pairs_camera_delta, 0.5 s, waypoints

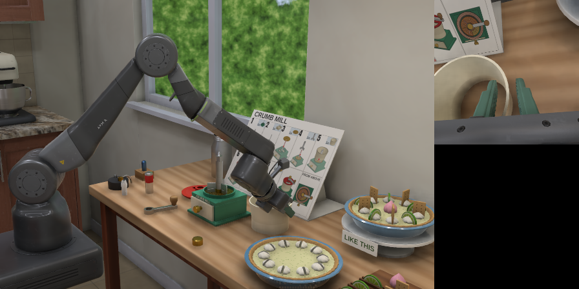R 198 189 1463, 52 51 68, 60 34 -72, 26. Base. Camera 1500, 0 -96 -26

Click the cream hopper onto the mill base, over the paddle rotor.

position x=+0 y=-9 z=-2 rotation rx=+0.0 ry=-0.6 rz=-0.3 grip=-26 | base forward=+0 left=+0 turn_left=+0.0
